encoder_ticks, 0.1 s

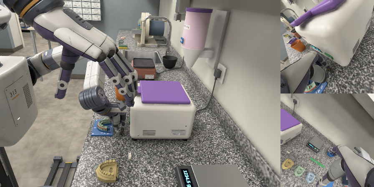R joints 132 59 -76 87 -88 108 -151, 474 -364 375, 0 0 -100, 100 0 0, 96, tips 15 -12 123, 21 106 124, 4 106 125, -13 107 122, -28 104 102. L joints 114 1 -111 98 86 -96 155, 507 -17 20, 14 -9 -99, -50 -86 0, 0, tips 15 -35 124, 16 -56 125, 6 -44 70, -10 -40 62, -21 -40 55. Torso joints 593. Camera 527 -660 529, 7 89 -46, 100 -6 5
3547,2722,1183,3042,1044,3278,326,96,15,-12,123,21,106,124,4,106,125,-13,107,122,-28,104,102,3342,2065,781,3167,3031,956,3809,0,15,-35,124,16,-56,125,6,-44,70,-10,-40,62,-21,-40,55,593

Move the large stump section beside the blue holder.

3547,2722,1183,3042,1044,3278,326,96,15,-12,123,21,106,124,4,106,125,-13,107,122,-28,104,102,3354,2069,794,3165,3042,945,3798,0,16,-46,121,18,-45,121,6,-44,67,-10,-40,59,-20,-40,54,593
